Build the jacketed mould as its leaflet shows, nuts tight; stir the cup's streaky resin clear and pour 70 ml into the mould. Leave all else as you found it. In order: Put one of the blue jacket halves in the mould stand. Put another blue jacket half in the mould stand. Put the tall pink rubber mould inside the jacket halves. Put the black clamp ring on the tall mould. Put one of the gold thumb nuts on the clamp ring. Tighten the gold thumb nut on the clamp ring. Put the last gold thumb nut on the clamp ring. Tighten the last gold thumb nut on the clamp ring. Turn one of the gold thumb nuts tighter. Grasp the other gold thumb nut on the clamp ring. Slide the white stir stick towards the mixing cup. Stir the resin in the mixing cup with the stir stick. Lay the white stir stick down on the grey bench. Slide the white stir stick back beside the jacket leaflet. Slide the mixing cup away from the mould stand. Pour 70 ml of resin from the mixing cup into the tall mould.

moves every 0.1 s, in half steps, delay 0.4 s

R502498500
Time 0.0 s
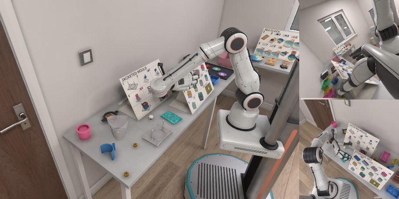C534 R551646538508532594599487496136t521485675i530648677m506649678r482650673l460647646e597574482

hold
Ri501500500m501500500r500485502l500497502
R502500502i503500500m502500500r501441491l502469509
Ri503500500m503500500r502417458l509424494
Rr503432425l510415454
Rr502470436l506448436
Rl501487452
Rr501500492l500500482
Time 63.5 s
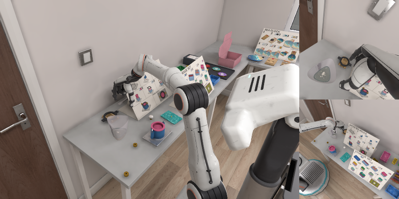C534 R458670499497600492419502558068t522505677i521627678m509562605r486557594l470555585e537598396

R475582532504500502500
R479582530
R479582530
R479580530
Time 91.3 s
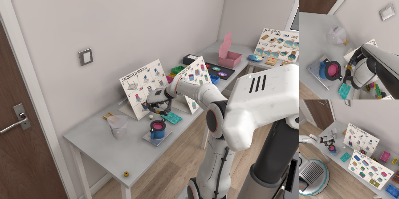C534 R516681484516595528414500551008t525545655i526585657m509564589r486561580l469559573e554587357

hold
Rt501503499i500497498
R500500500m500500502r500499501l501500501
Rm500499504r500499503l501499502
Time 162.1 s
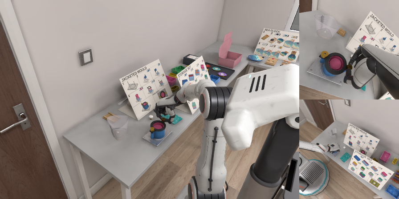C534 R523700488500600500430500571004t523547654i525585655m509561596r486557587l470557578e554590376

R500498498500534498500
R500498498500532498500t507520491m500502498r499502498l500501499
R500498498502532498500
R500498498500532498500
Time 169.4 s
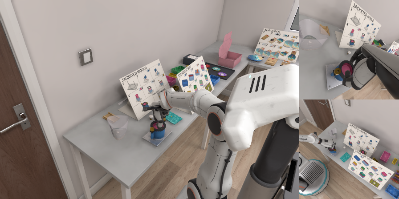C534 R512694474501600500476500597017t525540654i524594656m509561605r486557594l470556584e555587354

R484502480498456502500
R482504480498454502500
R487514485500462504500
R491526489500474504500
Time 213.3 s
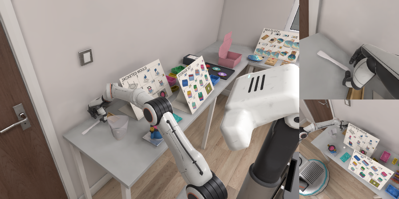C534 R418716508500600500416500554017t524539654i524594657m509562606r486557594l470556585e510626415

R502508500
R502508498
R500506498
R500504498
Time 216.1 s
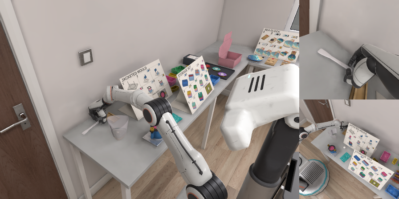C534 R418720508500600500415500553000t524549655i526580657m509562606r486557594l470556585e510627416

Ri501494498m500500496r500500496
Rt501506498m500500496r500501496l500501497
Rm500500496r500501496l500501497
Rm500500496r500501496l500501497
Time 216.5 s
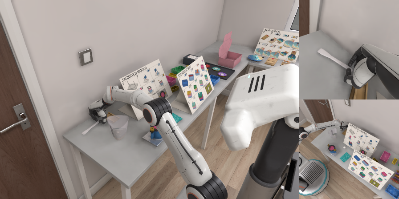C534 R418720508500600500415500553001t524549654i526580656m509562600r486557589l470556581e510627416

Ri501494497m500500496r499501497l500501497
hold
R502496498m500501497r499502498l500501498
R502490500
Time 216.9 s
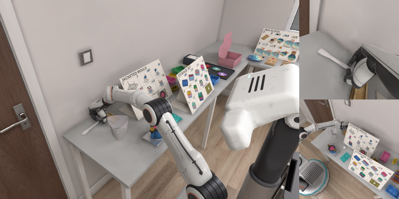C534 R418720508500600500415500553000t524549655i526580657m509562595r486557584l470557576e510627416

R500476500
R500460500m500501499r500502499
R500448498
R502446496
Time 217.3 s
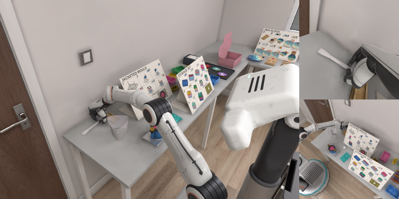C534 R418720507500600500415500553001t525549655i526580657m509562590r486559581l469558573e510627416

R507438495502500498500
R513426491504500496500
R517408486506500497500
R524394480509500495500
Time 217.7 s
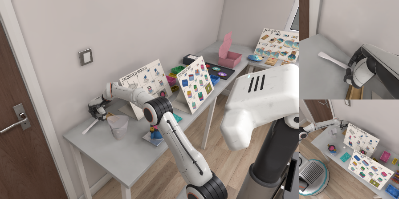C534 R418713508500600500415500553001t525550655i526580657m509564589r486561580l469559572e510625415

R530384477511500493500
R532382475511500491500
R530384475511500491500
R530382475511500491500
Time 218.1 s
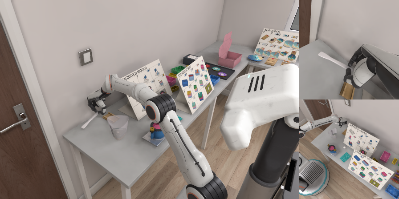C534 R420698506501600503415499553001t525550655i526580657m509564589r486561580l469559572e513618410

R535388473513500487500
R545392466522500484500
R554412457530502479500
R565438452541502472500
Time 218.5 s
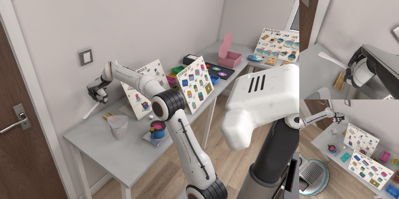C534 R426673502506599512415499553001t525550655i526580657m509564589r486561580l469559572e519608401

R567468452545502466500
R563490454547502466500
R556502459543502468500
R551508465541502470500
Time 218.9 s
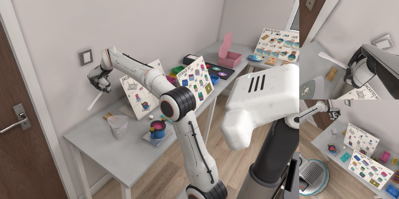C534 R436651496516595528416498554001t525550655i526580657m509564589r486561580l469559572e526598388

R547508470541500470500
R536510479541500470500
R523516490543502468500
R512522497539502471500
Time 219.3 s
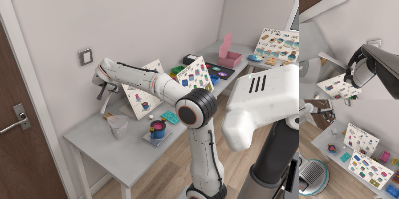C534 R451646488536575556416499555001t525550655i526580657m509564589r486561580l469559572e537590371

R504524500522502484500
R502520500507502493500
R502512500
R502504498500500498500
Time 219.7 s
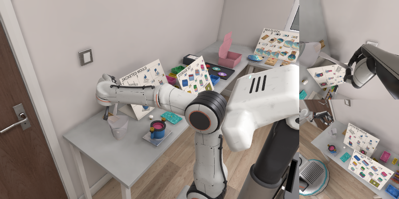C534 R459647484549546575416499555001t525550655i526580657m509564589r486561580l469559572e541589365

hold
hold
R498512496t500507497i501493497m500500501
R495530491t501510496i502491495
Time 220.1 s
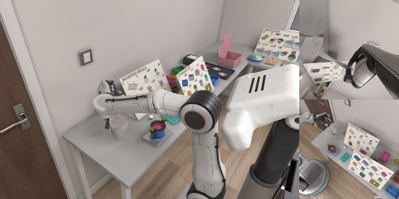C534 R460650485552534578417500556001t525550655i526580657m509564589r486561580l469559572e538589366

R497550492i502490495
R499562494t501511495i502489494
R502568498
R502572500
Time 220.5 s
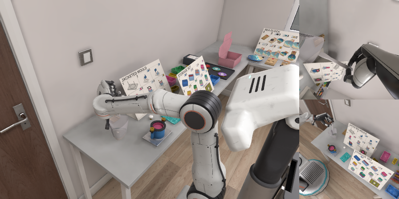C534 R460651484552534578417500556001t525550655i526580657m509564589r486561580l469559572e538590367

R502570500500498500500
R502568498
R502558498
R502544498
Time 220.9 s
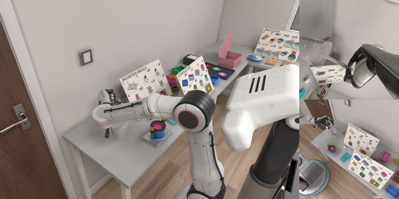C534 R459664483552534578417500556000t525550655i526579657m509564589r486561580l469559572e534591369

R503528490
R502516482
R487506485
R472500493
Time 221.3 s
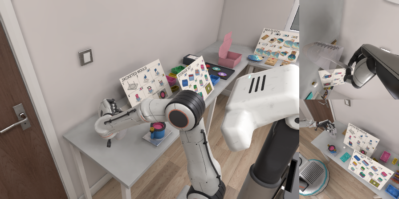C534 R459678483552534578417500555000t525550655i526579657m509564589r486561580l469559572e528593373

R476498516
R493498535
R517500538500500502500
R532498527
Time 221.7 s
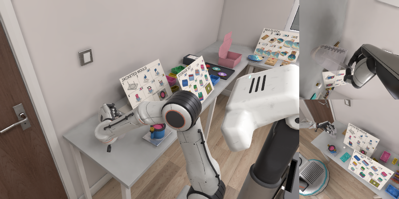C534 R458683481551534579416500555000t525550655i526579657m509564589r486561580l469559572e525594373

R541496508
R541496488
R529498469
R512498459
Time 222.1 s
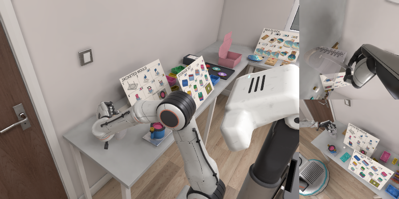C534 R455683486552534578417500555000t525550655i526579657m509564589r486561580l469559572e523596376

R489498463
R471498471
R463500493
R463500513
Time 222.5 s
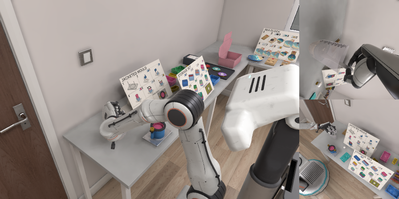C534 R463683484551535579416500555000t525550655i526579657m509564589r486561580l469559572e528593373

R475500530
R492498539
R515498537
R532496527
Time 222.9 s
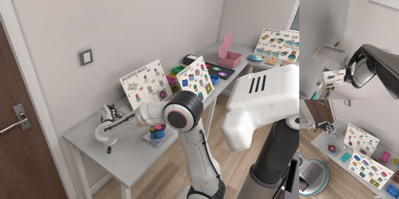C534 R458683479551534579416500555000t525550655i526579657m509564589r486561580l469559572e526594372

R542496506
R541498488
R529498471
R512498461
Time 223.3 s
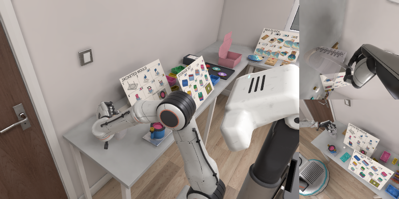C534 R455683486552534578417500556000t525550655i526580657m509564589r486561580l469559572e523596376

R490498461
R473500471
R461500492
R461498512
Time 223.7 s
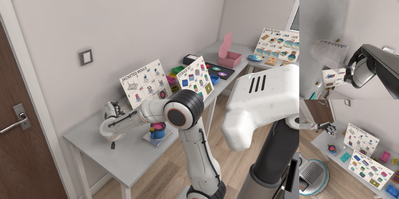C534 R463683484551535579416500555000t525550655i526579657m509564589r486561580l469559572e528593373

R475498530
R495498538
R515498537
R532498527
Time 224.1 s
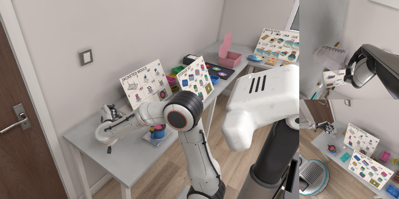C534 R458683479551534579416500555000t525550655i526579657m509564589r486561580l469559572e526594372

R541498508
R541498486
R529496469
R512498461
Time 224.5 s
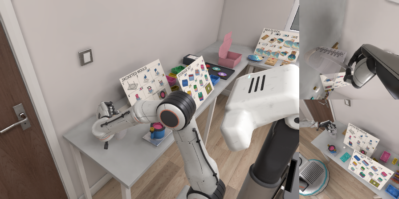C534 R455683486552534578417500556000t525550655i526580657m509564589r486561580l469559572e523596376

R489498463
R475500470
R480500482
hold
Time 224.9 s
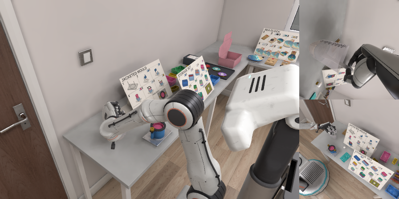C534 R463683484551535579416500555000t525550655i526579657m509564589r486561580l469559572e528593373

hold
R502498500
hold
R498498502
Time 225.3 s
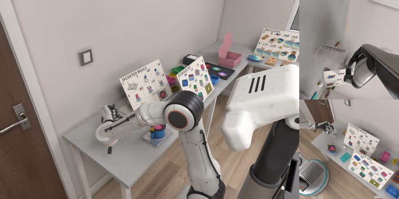C534 R459683478551534579416500555000t525550655i526580657m509564589r486561580l469559572e527593372

R483498508
R470498517
R477498530
R493498537
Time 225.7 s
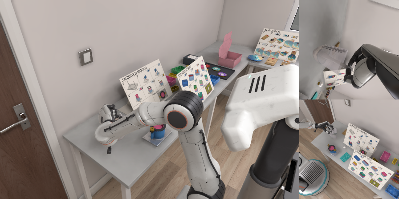C534 R459683478552534578416500555000t525550655i526580657m509564589r486561580l469559572e527593372

R515498537
R532498527
R543496508
R541498486
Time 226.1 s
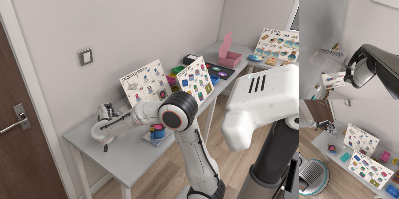C534 R454683482552534578417500555000t525550655i526580657m509564589r486561580l469559572e523595374

R529498469
R512498461
R489498463
R471498471
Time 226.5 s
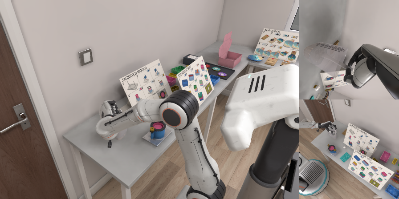C534 R460683487552535578417500555000t525550655i526580657m509564589r486561580l469559572e525594376

R463500493
R463500511
R475500530
R492498539
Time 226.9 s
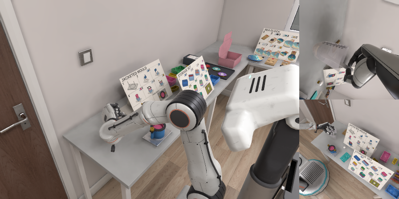C534 R462683480551534579416499554000t525550655i526580657m509564589r486561580l469559572e529593372

R515498537
R532496527
R541496508
R541498488
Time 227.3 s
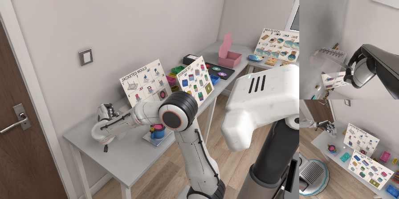C534 R455683482552534578417500555000t525550655i526580657m509564589r486561580l469559572e523595374

R529498469
R512498459
R490498461
R473498471
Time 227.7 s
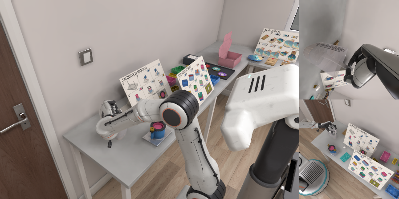C534 R460683487552535578417500555000t525550655i526580657m509564589r486561580l469559572e525595376

R463500493
R461500512
R475500530
R492498539
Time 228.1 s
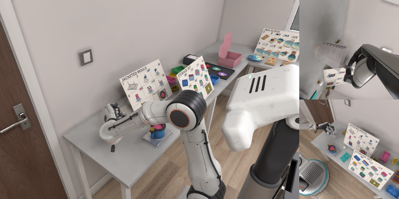C534 R462683480551534579416499554000t525550655i526580657m509564589r486561580l469559572e529593372

R515496537
R532496527
R542498506
R541498486
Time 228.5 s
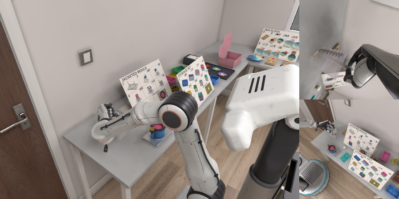C534 R455683482552534578417500555000t525550655i526580657m509564589r486561580l469559572e523595374

R529498471
R512498461
R490498461
R471498471
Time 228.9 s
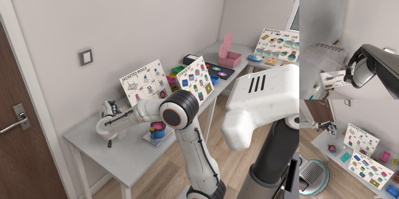C534 R460683487552535578417500555000t525550655i526580657m509564589r486561580l469559572e525595376

R461500492
R461500510
R475498530t499511495m500500499l500501500
R494498540
